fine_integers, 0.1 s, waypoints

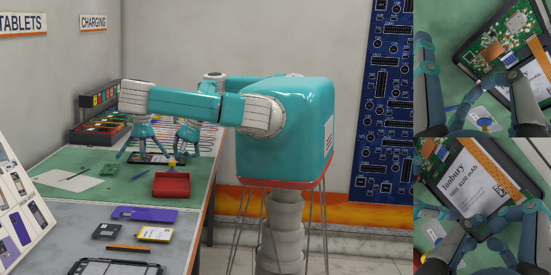R 381 40 820, 35 13 -93, -87 -31 -37, 6, tips 0 0 123, 19 0 91, 0 19 91, -19 0 91. L 482 108 824, -3 -1 -100, 42 -91 0, 3, tips 0 7 110, 87 0 116, 0 -9 110, -85 0 117. Base. Camera -283 1464 1303, 35 -90 -25, -93 -38 4
38091,3951,81996,-22983,16208,-3071,556,0,17,12323,1937,0,9124,0,1913,9120,-1935,0,9126,48248,10819,82415,30651,6772,-478,291,0,736,11047,8660,0,11644,0,-895,11048,-8533,0,11723,0,0,0

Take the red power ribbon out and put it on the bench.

38178,3770,80607,-23149,16302,-2995,749,0,-237,12432,1899,0,9174,0,1972,9149,-1897,0,9176,47261,15351,82868,30083,8894,-490,0,0,554,10891,8880,0,11465,0,-642,10844,-8827,0,11525,-4,-3,7
